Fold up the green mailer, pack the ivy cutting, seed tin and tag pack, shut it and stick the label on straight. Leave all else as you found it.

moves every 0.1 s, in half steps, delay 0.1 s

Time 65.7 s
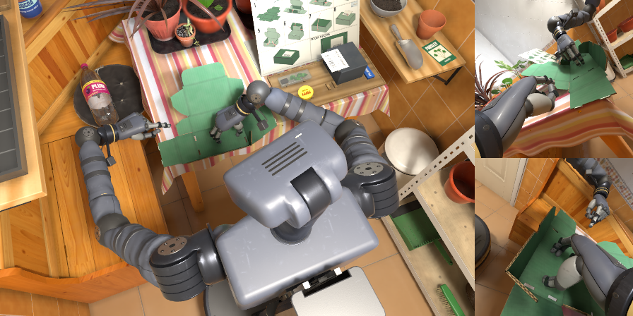C565 R491777401499600500405500469054t515512624i523581626m506581625r490540566l478539559e585743384 L426773402543587525425550457000t533422594i529390622m506460564r490462559l478463555e414744310

hold
L497512516502500499500
Rt499503501i500499501m500500501 L496530540503502497500
L502544557502502495500
Rt499503501m501500501 L523540545500502496500
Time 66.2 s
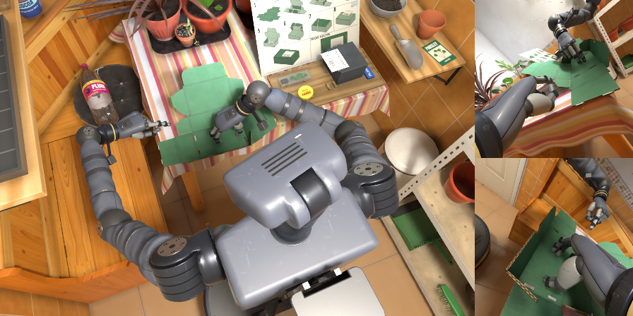C565 R490777401499600501405500469053t514513624i523582625m506581625r490540566l478539559e585743384 L426776405544586526425551458000t533422594i529390622m506460564r490462559l478463555e416742316

L542530521
Ri500498499 L536518487498494505500
Rt499502500 L524506457495486508500
Ri500498500 L520492445493482511500
Rt499502500i500500501 L527480452492480514500
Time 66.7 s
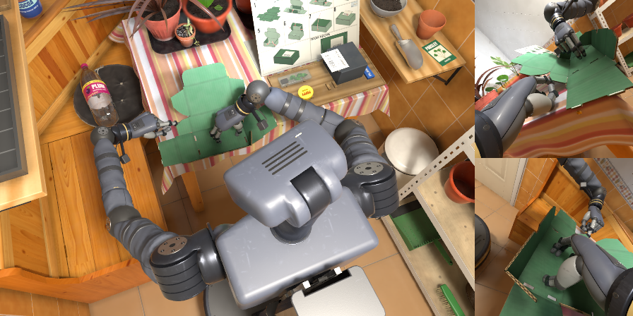C565 R490777402500600501405500469051t515514625i523580625m507580625r490540566l478539559e585743384 L434782407542587526426550454000t533422594i528390621m506460564r490462559l478463555e419747313

Rt499502500 L535474463490478512500
R505518502i500501500 L544476470488478513500
L550480479488478513500i501499499
R503518501 L551486489487480511500e488496479
Rt500501500m499501500 L549492501487480511500i502498499
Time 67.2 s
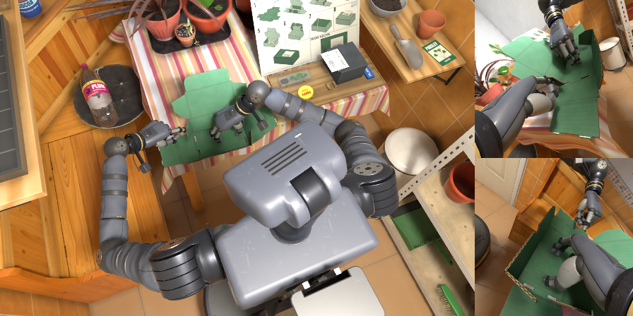C565 R490777401499600501405500469051t514514625i523580625m507580625r490540566l478539559e585743384 L443776396525594525433535435000t533422594i528392622m506460564r490462559l478463555e415751294

L545498511485482512500
Ri501501500 L539506518486484509500
Ri501501500 L530514523488484509500i501497499
Rm500501501 L520516520492488507500
L507512514
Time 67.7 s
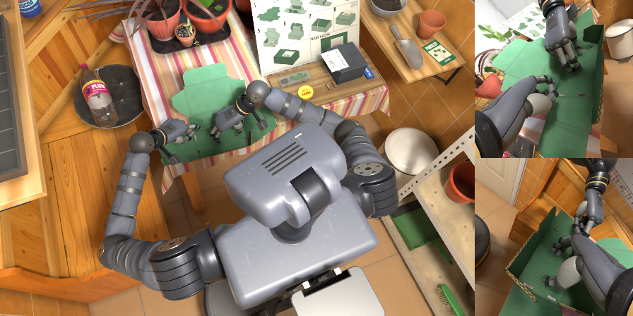C565 R490777402500600501405500469052t515514624i524581625m506581625r490540566l478539559e585743384 L454776398512598516442520421000t533422594i529390621m506460564r490462559l478463555e416752298

L494502502500502500500
L482488487505508496500
Rt500501500 L464488479511518489500i499500500
Rt501500500 L444496481519526482500
L434498461519516482500i499501500
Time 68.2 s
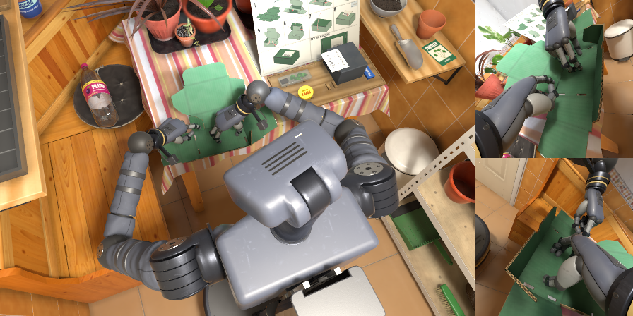C565 R490777402499600501405500469052t515514624i524581625m506581625r490540566l478539559e585743384 L451775397515597518439523424000t533422594i530389621m506460564r490462559l478463555e414751296

L442492419515496488500
L463486384510482492500i500501501
L484484371506476493500
Ri499500501 L504492381504476494500e487442347
L520504399507478495500
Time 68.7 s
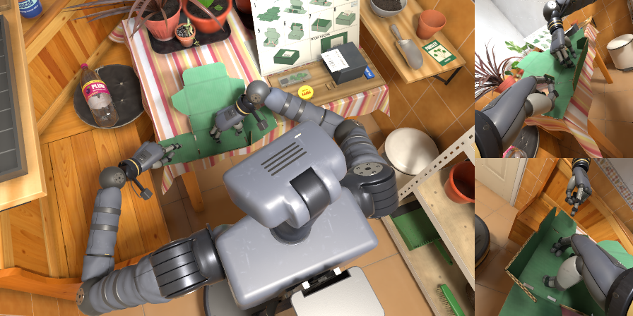C565 R490777402499600501405500469052t515513624i524581625m506580625r490540566l478539559e585743384 L439772374523592532446540426000t533422594i529390621m506460564r490462559l478463555e408745264

R504518500t500500501m501501501 L531520422505482496500
L539540456501488497500
L539550490500494500500
R503518501t501500500 L534544523
Ri500500499m500501500 L519524546496504501500
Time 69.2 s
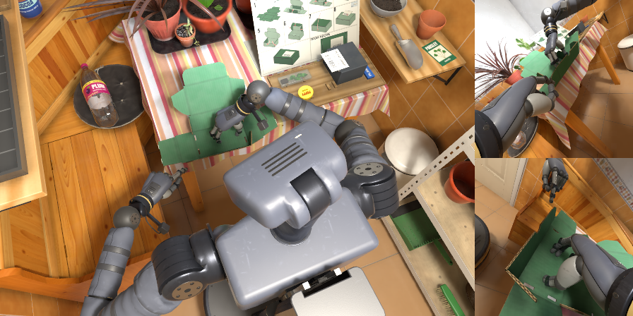C565 R490777402499600501405499469052t514514625i524580626m506580626r490540566l478539559e585743384 L447779356520590539458544421000t533422594i529390622m506460564r490462559l478463555e413740242

L493496556491516504500
Rt501499500 L476478560486528507500
L476476562485534510500i500499499
L489478562485536512500
L504480561484536515500i499498499
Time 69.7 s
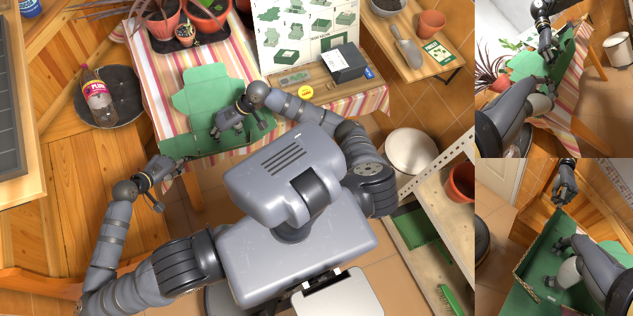C565 R490777402499600501405500469052t515513624i523580625m506580625r490540566l478539559e585743384 L446779370521594527442534427000t533422594i530392622m506460564r490462559l478463555e409746263

L515484556485534516500
Rt501500501 L524486547485532518500i499497499
Ri500501501 L533488537486530520500
L538492528487530522500
L539498518487526522500
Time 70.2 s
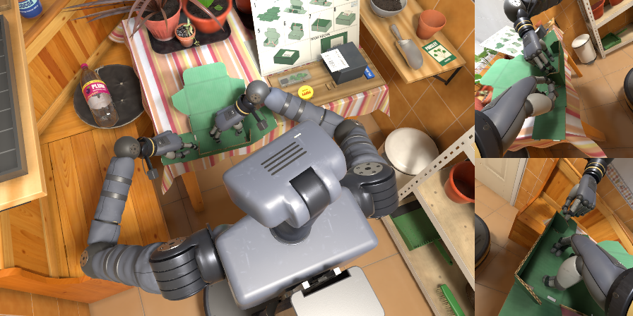C565 R490777402500600501405500469052t515513625i523580625m506580625r490540566l478539559e585743384 L451774382511599508417514447000t533422594i528391622m506460564r490462559l478463555e408745293

Rt502499500m500502500 L536502504490522519500i501497499
L530506495492518514500
Ri501500500 L517506494
L499502498500498500500i501500500
L481498505505488492500
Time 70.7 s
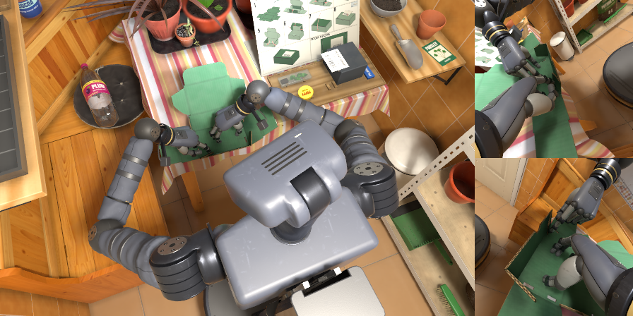C565 R490777402499600501405499469052t515514625i524580626m506582625r490540566l478539559e585743384 L458775383497600499407496463000t533422594i528388621m506460564r490462559l478463555e411743306

Rm500499500 L463498503510478481500i501501500
L446506488515466471500
L440506465520460467500i501501500
Ri500501499m500499500 L445492439523466470500i500501501
Rt501499500i499501499 L458482433518470474500
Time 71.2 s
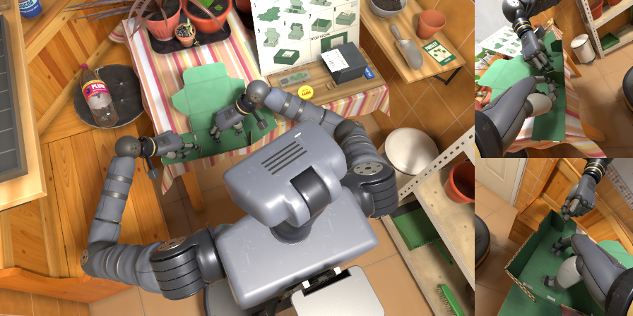C565 R490777402499600501405500469052t516513624i524580626m506581625r490540566l478539559e585743384 L449775380515598511421519442000t533422594i529389621m506460564r490462559l478463555e407745287

L472484455507468472500
Rt501499500 L487490488494466468500
Ri500500501m500499501 L498494518483464466500
L504498535476462464500
L506498538474462465500
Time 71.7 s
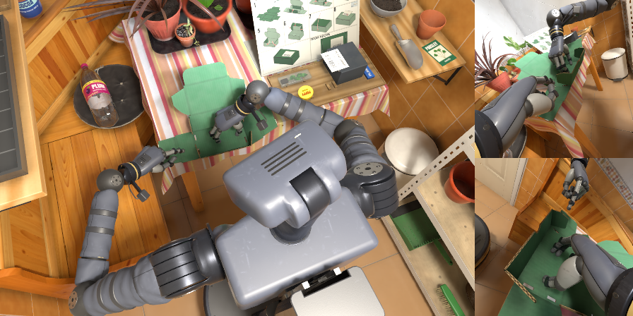C565 R490777402500600501405500469053t515513624i523581625m506581625r490540566l478539559e585743384 L443771372536591522451538421000t533422594i529390622m506460564r490462559l478463555e406743266

L506500538472460466500
Ri500499500 L506500538471460464500
L508500538473462463500
L506500538474460465500
Rt501500501i501500500 L507500536474460465500
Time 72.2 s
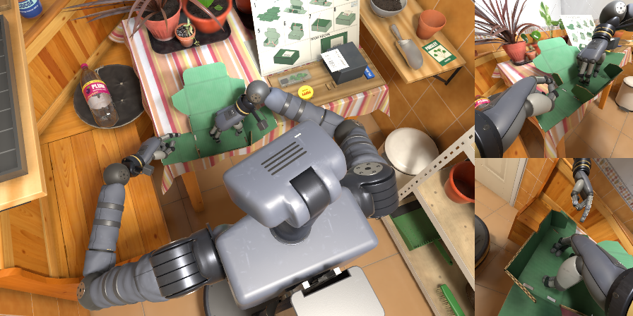C565 R490777402499600501405499469053t515513624i523580625m506580625r490540566l478539559e585743384 L445770382559579517496524403000t533422594i529390622m506460564r490462559l478463555e409747272

L507500536474462465500e523524521
L507500529478468470500
L503500518487482483500
Rm500499500 L501500508496494495500
hold
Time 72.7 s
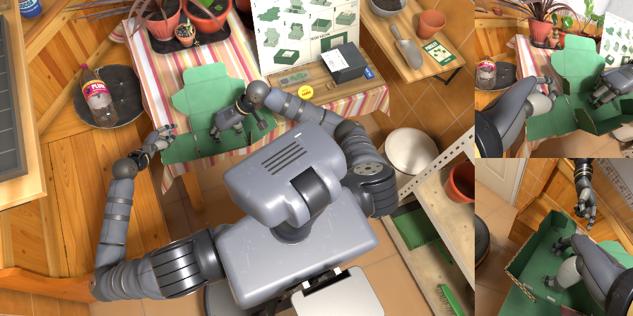C565 R490777402499600501405500469053t515513625i524580626m506581626r490540566l478539559e585743384 L448769390573564522529501404000t533422594i529390622m506460564r490462559l478463555e413752277

Ri499500500
hold
Rt501500500
hold
hold
Rt500501500m501499500
hold
L501502502
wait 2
L501500502
Ri500499500 Lt500506507i499498498m500500502
Rt501500500 Lt499533527i497491495m499495522r500501509l501501503
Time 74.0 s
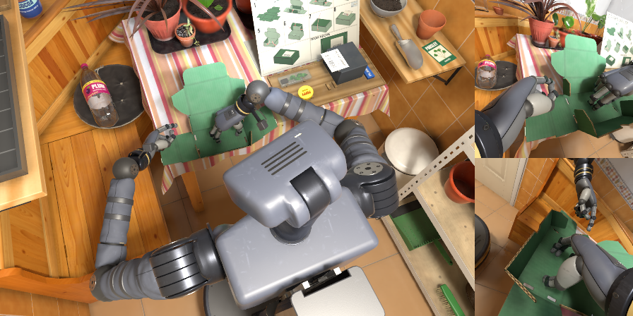C565 R490777402499600501405500469052t515513624i523581625m507580625r490540566l478539559e585743384 L448769390573564523529501404000t533422595i529390622m506460564r490462559l478463555e413752277

Lt495573530i495485490m499469545r498487541l501500524
Rm499500500 Lt484598507i494484488m499426543r495445555l496472548
Lt485577490i495489491m499418519r495410532l490428537
Rt501501500 Lt489545482i497494495m499443497r498422503l490417505
Lt497518487i499498498r502459488
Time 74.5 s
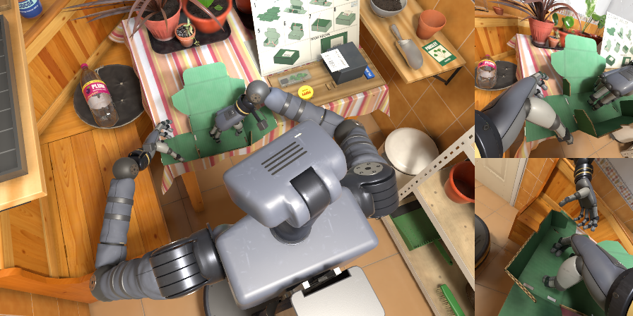C565 R490777402499600501405499469053t515513624i523581625m506580625r490540566l478539559e585743384 L448769390573565523529501404096t518525616i522371608m504383614r485393615l471414606e413752277

Lm500493496r502488493l501481486
Ll501492491
Lr501499499
hold
Ri501499500 L504506509499504498500t498500499
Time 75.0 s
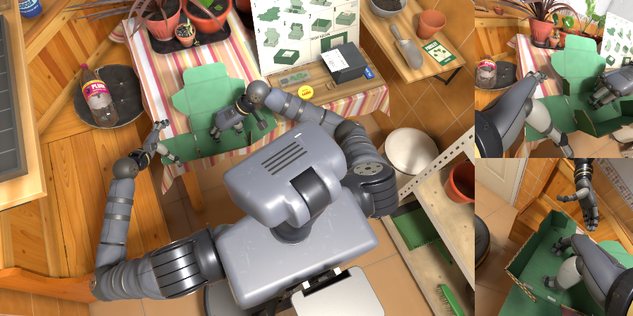C565 R490777402499600501405499469053t515513624i523581625m506580625r490540566l478539559e585743384 L448769390573565523529501404096t517537607i521370607m504370608r487370604l469375584e413752277

Rt501501501 L522522537499520498500
Rm500500501 L537534554498530501500
L542532544500522500500
Ri500499500 L539524524
L537514512
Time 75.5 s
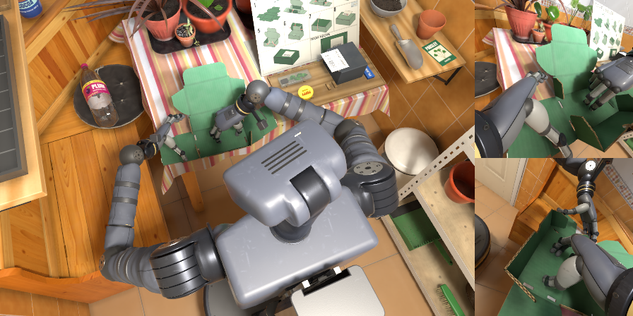C565 R490777402500600501405500469052t515513625i524580625m506580625r490540566l478539559e585743384 L456775398576564510513500401096t515537606i521370607m504370608r488370604l469375583e417754290

Ri499500500 L533506507
Rm501501500 L525502493
L516500481
L514502474
Ri500501500 L515502477500496500500
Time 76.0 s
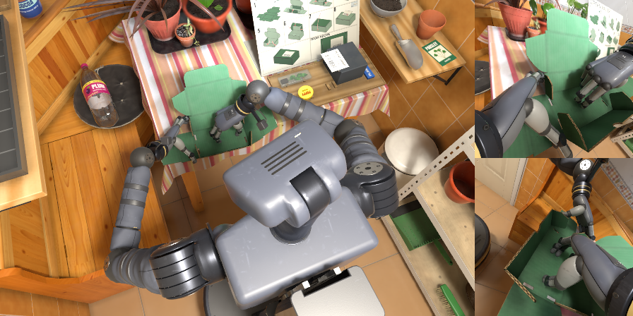C565 R490777402500600501405500469052t515513625i524580625m507580625r490540566l478539559e585743384 L463776396576564511514500401096t515537606i520369606m504370608r488370604l469375583e419756289

L518502491499486496500i502502502
L520500503501482491500i502503502
Rt501500500 L518498508502486489500
L514498510502494489500t500499501r500504504l502503504
Rm500501501 L510498509502498493500t501495503i500504503m500501501r500506505l502504505
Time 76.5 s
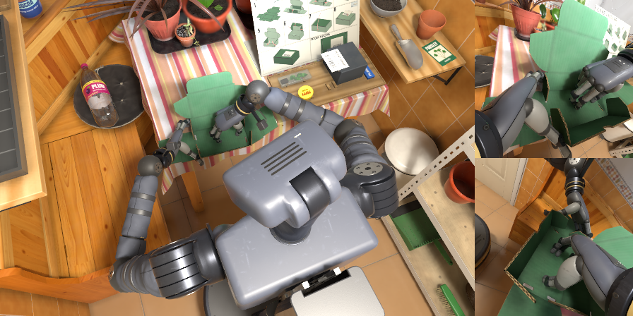C565 R490777402500600501405500469053t515512625i524580625m507580625r490540566l478539559e585743384 L467775395578559521525500403096t513537606i521370606m504370608r488370605l469375584e423759283

L507498508
Rt499504500 L505498507t502496503
L500498506501500497500l500501501
Rm500503501 L500498506t502497502
Rt499505500i501501501 L500498504t502497502m500501501r500500501l500501501
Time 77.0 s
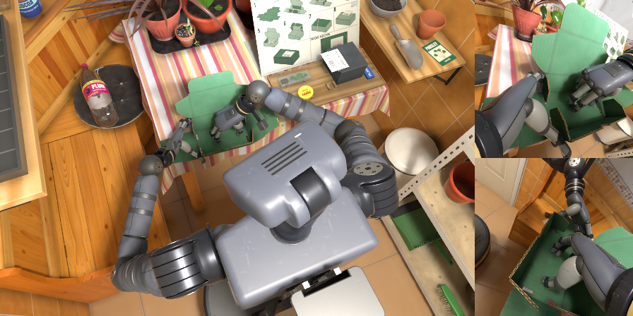C565 R490777402500600501405500469054t516511624i524580625m507579625r490540566l478539559e585743384 L467774396580556521526500403096t513533608i520372608m504371609r488375609l471380589e424760284

L500496504500498500500i501502501
Rt498506499m499504501 L500496506r500501501
Ri500502500 L500496506501498497500i501501501
hold
Rt499504500 L500498504
